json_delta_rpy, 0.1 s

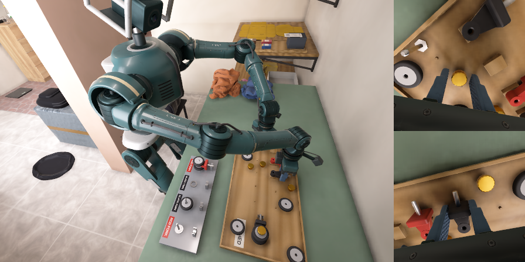R 594 -79 34, 0 0 -100, 5 -100 0, 33. L 497 70 28, 0 -1 -100, 69 -73 0, 37. Base. Camera 451 -583 703, -28 67 -68, 94 32 -7

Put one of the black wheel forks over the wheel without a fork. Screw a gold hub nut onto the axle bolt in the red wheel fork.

{"right": {"grip": 0.18}, "left": {"grip": 0.11}}
